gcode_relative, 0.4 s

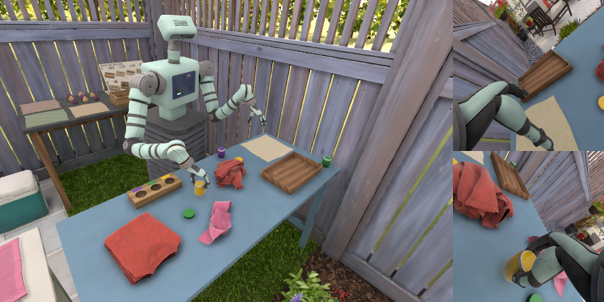R 466 -329 85, 0 0 -100, 94 34 0, 41, tips 13 12 105, 18 66 105, 3 67 105. L 475 188 207, 0 0 -100, -100 0 0, 81, tips 13 10 103, 18 -89 104, 3 -90 105. Base. Camera 986 -942 775, -45 72 -53, 83 55 4

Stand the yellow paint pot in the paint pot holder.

T1 G91 G1 X-43.9 Y-6.1 Z28.9 A0.0 B0.0 C0.0 S26.5
